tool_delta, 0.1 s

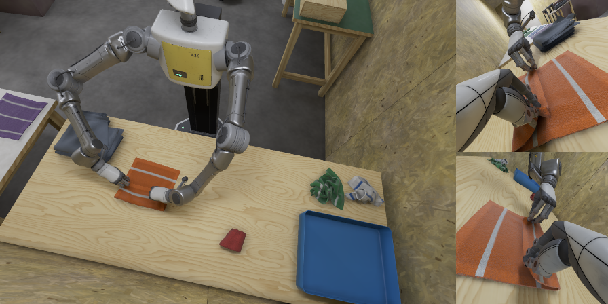R -449 1109 333, 20 98 -7, 81 -20 -54, 0, tips 19 50 132, 26 55 136, 7 60 135, -12 51 132. L -270 1109 263, -20 98 7, 97 20 -15, 0, tips 18 -46 133, 26 -58 135, 5 -57 136, -11 -52 131. Base. Camera 1150, 7 90 42, 100 -8 0

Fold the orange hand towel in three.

R509496506506498503500t505537477i493475487m499487494r500501500 L505502506494500503500t506460476i494524488m501515492r500500500 B500500500
